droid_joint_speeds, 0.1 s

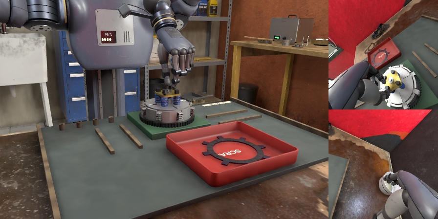R joints 111 70 -72 117 -102 106 -117, 461 -346 297, 0 0 -100, 92 -39 0, 96, tips 15 -12 123, 21 106 124, 4 106 125, -13 107 122, -28 104 102. L joints 134 18 -125 130 74 -65 120, 432 60 114, 0 -1 -100, -99 -14 0, 6, tips 15 -32 125, 16 -62 125, 6 -44 74, -10 -41 66, -21 -39 59. Torso joints 520. Camera 1060 -232 268, -87 38 -31, 40 92 2

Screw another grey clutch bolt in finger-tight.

[-0.01, 0.00, -0.01, 0.00, -0.01, -0.01, 0.00, 0.00, 0.000, 0.000, 0.000, 0.000, 0.000, 0.000, 0.000, 0.000, 0.000, 0.000, 0.000, 0.000, 0.000, 0.000, 0.000, -0.78, -0.28, 0.67, -0.68, 0.78, -1.58, 1.39, 0.94, 0.000, 0.000, 0.000, 0.000, 0.000, 0.000, 0.000, 0.000, 0.000, 0.000, 0.000, 0.000, 0.000, 0.000, 0.000, 0.005]
